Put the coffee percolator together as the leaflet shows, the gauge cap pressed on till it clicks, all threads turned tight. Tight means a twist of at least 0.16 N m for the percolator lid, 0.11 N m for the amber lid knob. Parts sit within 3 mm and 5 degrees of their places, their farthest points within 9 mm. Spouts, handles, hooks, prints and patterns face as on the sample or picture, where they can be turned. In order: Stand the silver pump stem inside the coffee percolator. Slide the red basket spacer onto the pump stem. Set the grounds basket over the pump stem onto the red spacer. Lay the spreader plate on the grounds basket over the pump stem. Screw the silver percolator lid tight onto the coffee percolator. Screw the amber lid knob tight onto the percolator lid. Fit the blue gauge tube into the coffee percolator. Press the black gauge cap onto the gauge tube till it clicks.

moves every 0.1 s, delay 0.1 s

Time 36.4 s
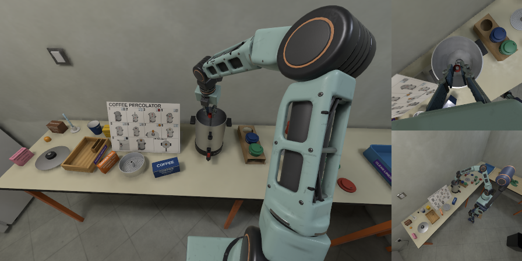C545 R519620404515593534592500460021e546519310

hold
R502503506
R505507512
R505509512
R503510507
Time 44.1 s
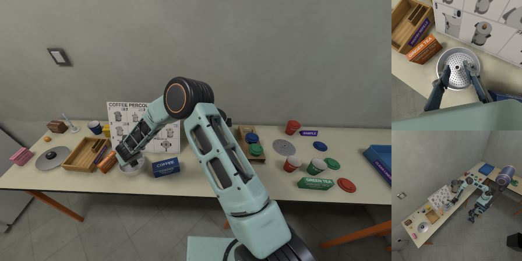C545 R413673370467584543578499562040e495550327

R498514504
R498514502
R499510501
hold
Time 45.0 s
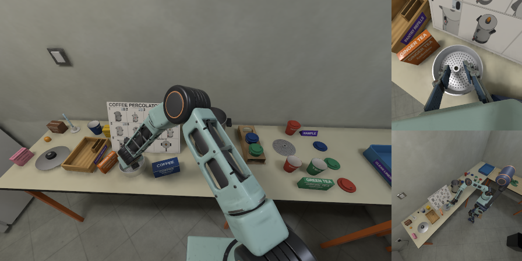C545 R412679371466584543578499562037e494556329

hold
hold
hold
hold
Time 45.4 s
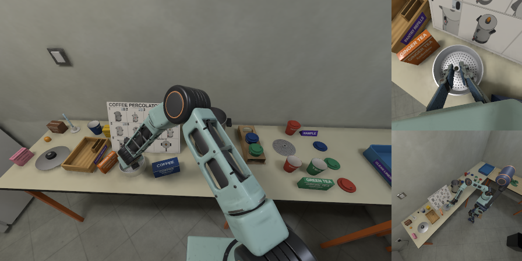C545 R412679371466584543578499562017e494556329

hold
R501486500
R504473500500501500500
R511465501500505500500
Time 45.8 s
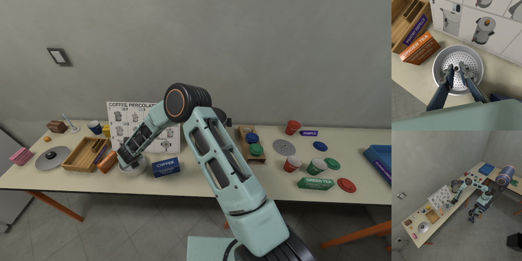C545 R413675371466584544578499562017e495555328

R517465502500509500500
R521463503500512500500
R525464503500513500500e517472488
R528467504500513500500
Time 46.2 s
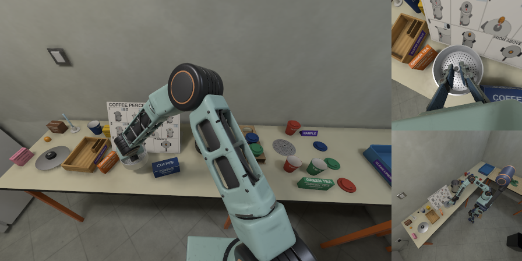C545 R420660372472583548586500550017e499542323

R530469506499513500500
R533466508500514500500
R536465509500515499500
R539465511500516499500
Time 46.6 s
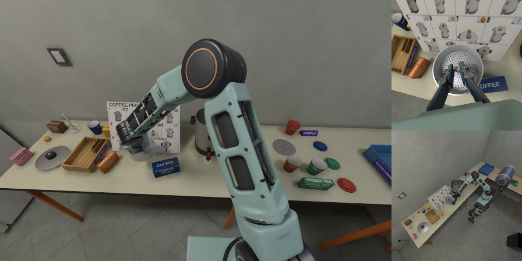C545 R434645374482583552595500532017e508530317

R540466512500516499500
R541466512500516500500
R541468512500516500500
R542468513500516499500
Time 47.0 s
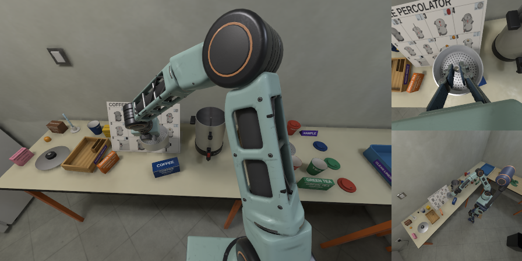C545 R452630379495584555600501508017e516520309

R541468514500516499500
R541470515500516500500
R541472516500515500500e515492491
R538476516500514499500
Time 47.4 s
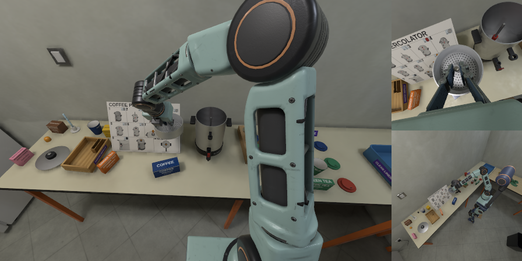C545 R471616385508584554599501484017e523513301

R532482514500511499500
R525489513500509500500
R522494514501508500500
R521500516501508500500
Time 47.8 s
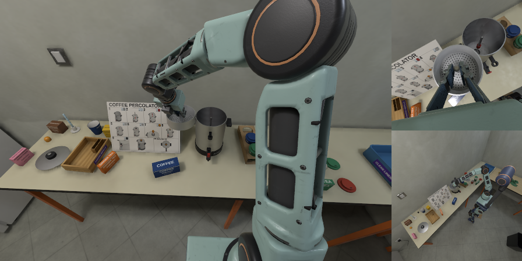C545 R484610391517584552595501469017e528512300

R520504517500508500500
R515507513500505499500
R507508507
R502506502
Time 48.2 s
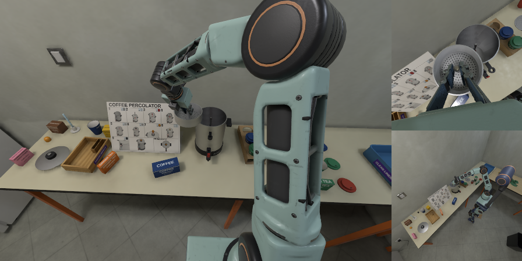C545 R491612397522584550592500460017e529514303

R500503500
hold
hold
R500500500
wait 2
R511501504
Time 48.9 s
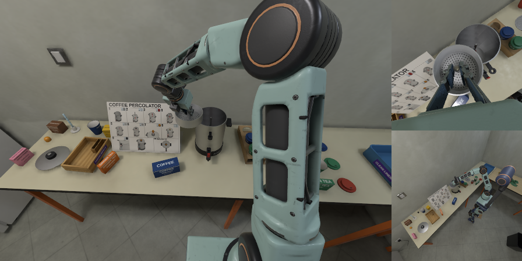C545 R491613397522584550592500460017e528514304

R523502509
R530503511500501501500
R531503512
R531503512500500500500
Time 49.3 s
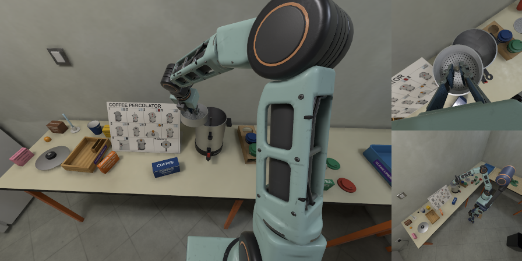C545 R500614400522584550592500460017e532514304

R530503512
R531503512
R529503511
R522504509
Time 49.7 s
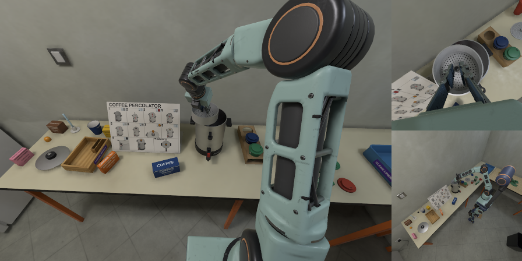C545 R513615405522584550592500460017e537514304

R514505506
R506507502
R501510500
R499511500
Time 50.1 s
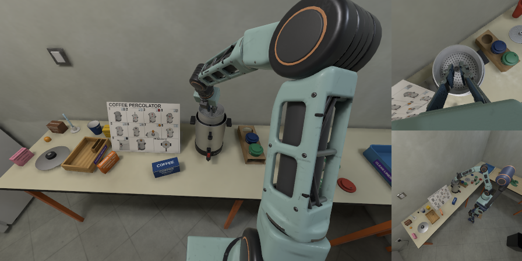C545 R520618408522584550592500460017e539515305

R499511500
hold
hold
R501505500
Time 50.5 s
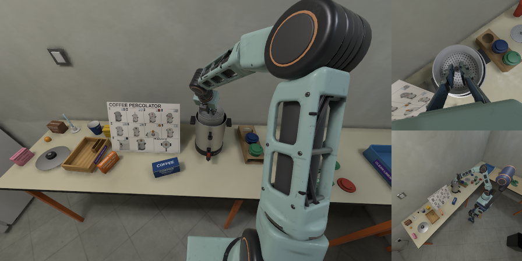C545 R520621409522583551592500460017e539516307

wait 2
R500502499
R500500499
R501499500
R502500500
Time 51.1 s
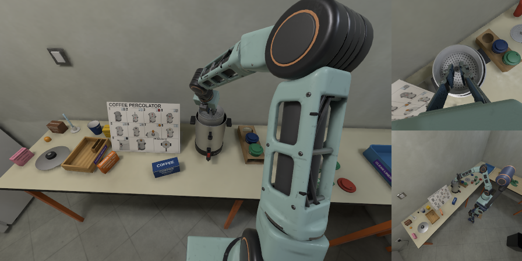C545 R520621408522583551592500460017e539516307

R502502500
R501505500
hold
hold
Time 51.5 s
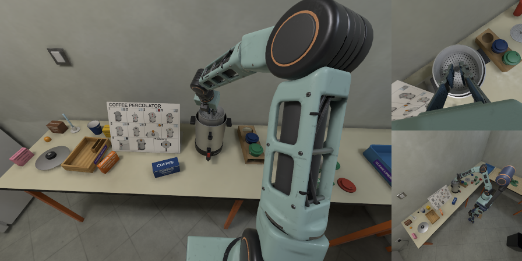C545 R521622408522584550592500460017e539516307

hold
R500509499
R500519499e501507509
R499524500
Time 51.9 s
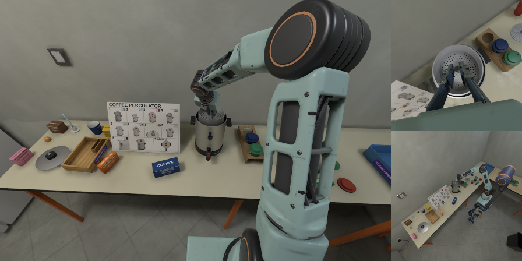C545 R521624408522584550592500460017e539517308

R499523500
R499522500
R500520500
R500517499
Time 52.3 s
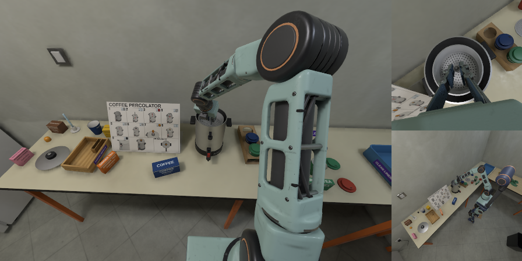C545 R521634408522584550592500460017e538521313

R500512499
R500506499
hold
hold
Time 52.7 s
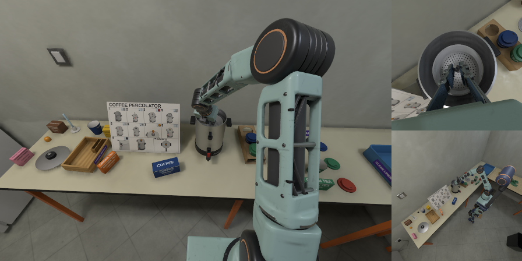C545 R520639408522583551592500460017e537523315

R500502500499500500515
R500501500
hold
hold
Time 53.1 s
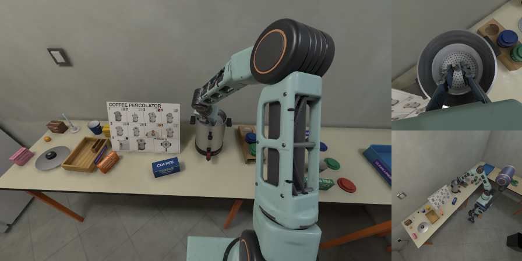C545 R520639408522584550592500460028e537523315

hold
hold
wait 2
R499486497
R498472495
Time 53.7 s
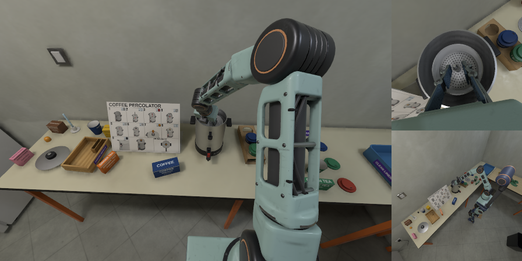C545 R520638408522584550592500460032e537523315

R499464493
R501465493500501500528
R506468494500502500500
R514475495500504500500
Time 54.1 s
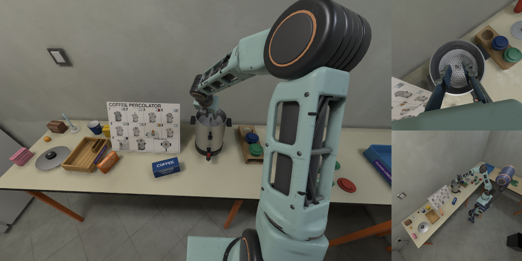C545 R520623405522583550591500459036e538516307

R524481497501505499500
R531485498501506499500
R533491497501506499500
R532496498501505499500
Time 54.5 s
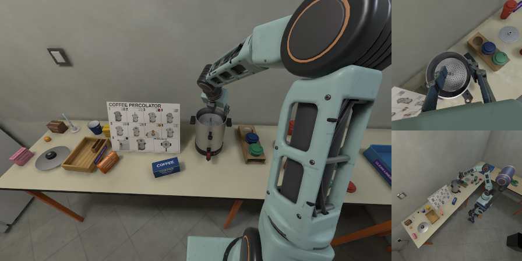C545 R531615403527583550588500452060e540512300

R533501499501505499500
R534505499501506499500
R540510499502507499500
R545515499502507499500
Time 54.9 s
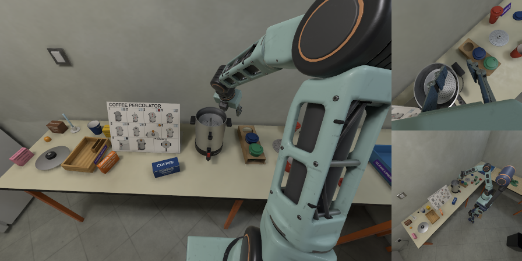C545 R546616403532581549584500445060e543511298

R547519499502507499500e513506508
R550522499502508499500
R550523499501509498500
R549524499501509498500
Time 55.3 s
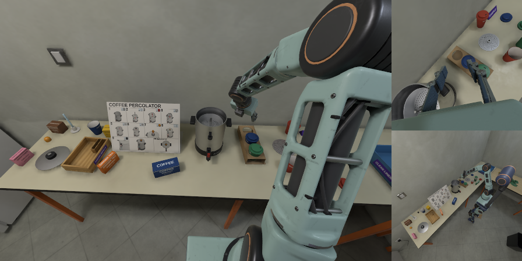C545 R568625402539580547576501436060e548514301

R548525500502509498500
R549526500502509498500
R549528499502509498500
R548528499502508498500
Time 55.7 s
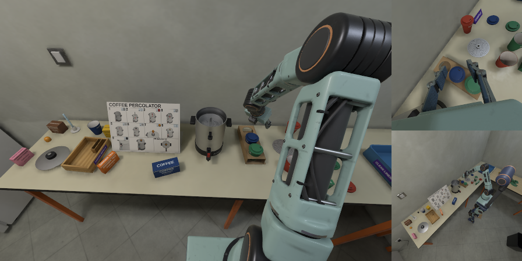C545 R590636402547578542567500426060e553520308

R546528499502508498500
R546530498501509498500e518525519
R543531498501508498500
R541531497502508498500
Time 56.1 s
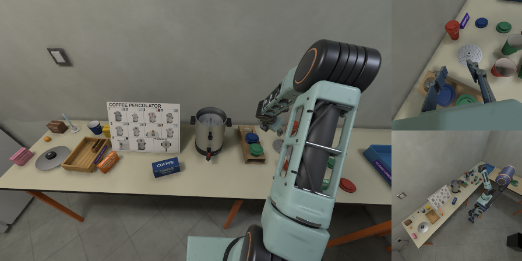C545 R610650401554576537557500418060e559530317

R539533496502508498500
R539536496501508498500
R535537497501508498500
R528533498501506498500
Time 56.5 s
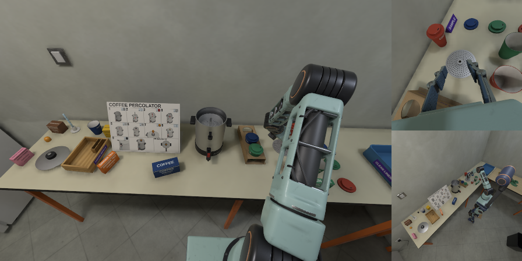C545 R628665399560573531546500411060e566543325

R517525500501503499500
R509517501
R503509501
R500504501
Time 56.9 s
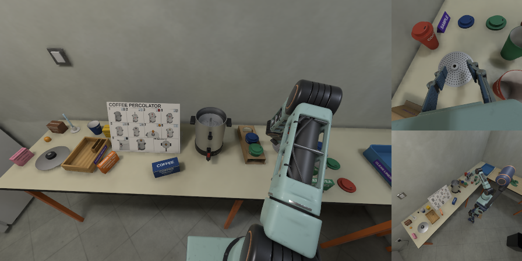C545 R635675398562573529542500409060e570554329

hold
hold
hold
R499501505
R500503509500500499488
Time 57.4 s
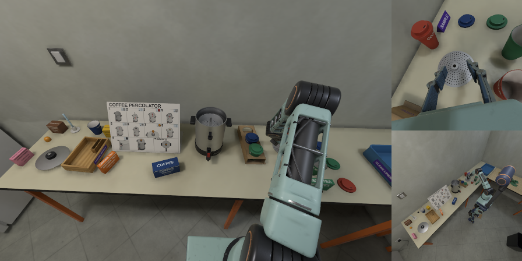C545 R635675399562572529542500409060e570555330

R502506509
R505508507
R507509504
R506511503e506511501
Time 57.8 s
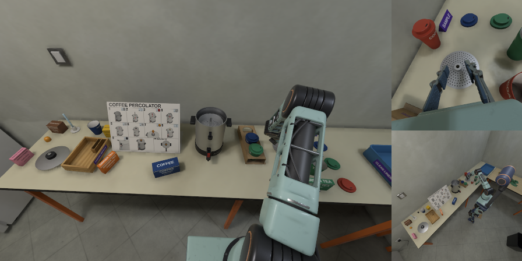C545 R636678402563572529542500409048e570559332

R505512503e507512501
R504513502
R503508501
hold
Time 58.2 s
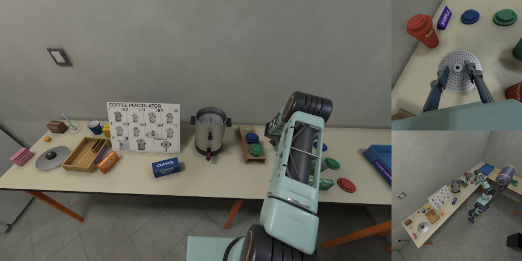C545 R638683404563572529542500409048e573565332

hold
hold
R500500500500500500460
R500500500500500500460
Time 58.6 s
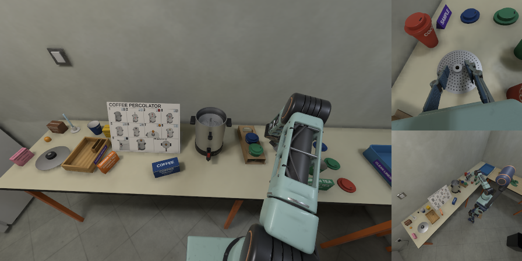C545 R638684404563572529542500409048e573565333

R500500500500500500460
R500500500500500500464
hold
hold
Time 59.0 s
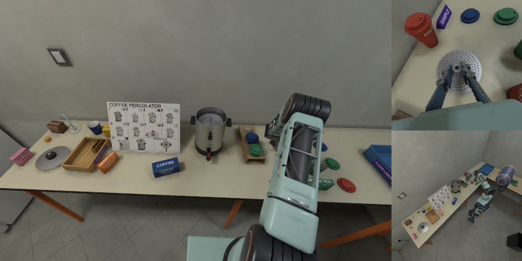C545 R638684404563572529542500409025e573565333

hold
hold
R498487500
R495474500
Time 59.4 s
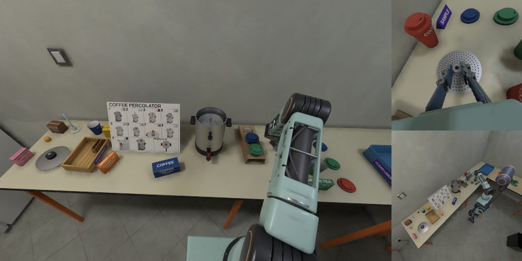C545 R638684404563572529542500409025e573565333

R488466501500498500500
R480466502500496500500
R472464502500494500500
R467463502499493500500
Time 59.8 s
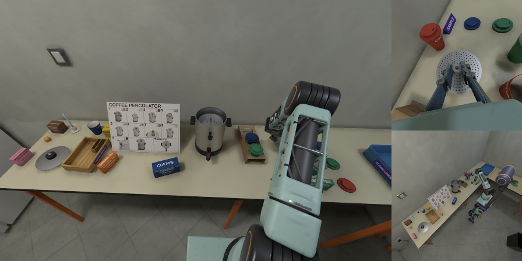C545 R633671404562572532545500411025e569553329

R465462502499493500500
R463462503500493500500e486467482
R464462502500492500500
R465463502499492500500
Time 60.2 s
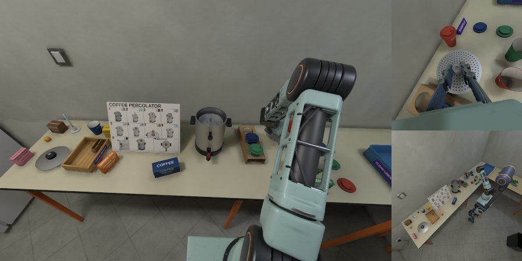C545 R618654405558572538555500416025e562538323

R462464502500493500500
R461466502500493500500
R461468501499493500500
R460469500500492501500
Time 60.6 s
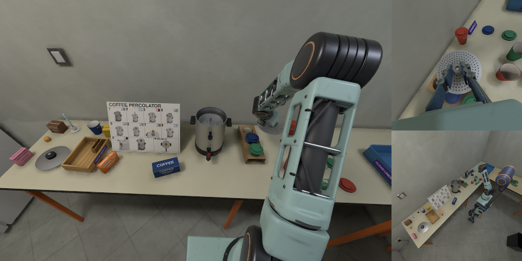C545 R602638406554571545564500423025e555525314

R461473499500493501500
R463476499500494500500
R462479499500494500500
R460481499500493500500
